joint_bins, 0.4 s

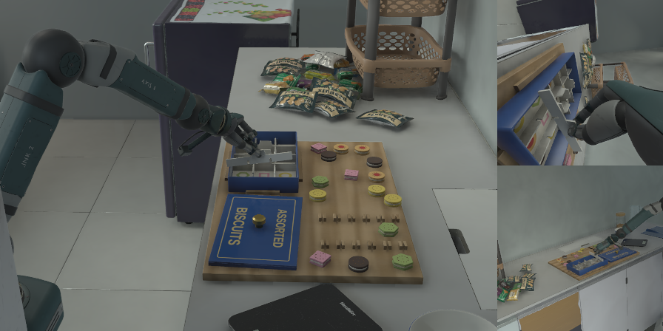R joints 37 28 99 -7 -49, 595 -421 99, 12 -65 -75, 99 1 15, 0, tips 15 40 124, 17 53 126, 6 44 65. Torso joints 535. Base. Camera -873 -536 783, 89 8 -44, 9 -100 -1

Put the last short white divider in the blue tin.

130 135 127 120 125 1 128 128 128 128 128 128 128 128 128 128 128 128 128
